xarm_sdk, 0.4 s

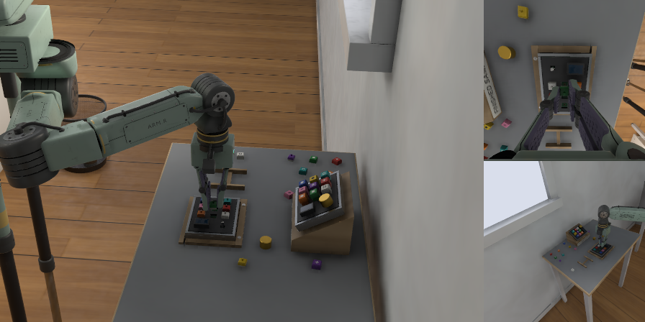R 596 -217 869, 1 1 -100, -99 11 -1, 15. Base. Camera 603 -1417 1694, 4 85 -52, 100 -3 2
arm.set_servo_cartesian([596.2, -217.1, 869.0, -179.7, 0.5, -96.3])
arm.set_gripper_position(106)
base.move(0.0, 0.0, 0.0)

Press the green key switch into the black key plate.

arm.set_servo_cartesian([596.4, -216.1, 857.0, -179.7, 0.5, -96.2])
arm.set_gripper_position(62)
base.move(-0.1, 0.0, 0.0)
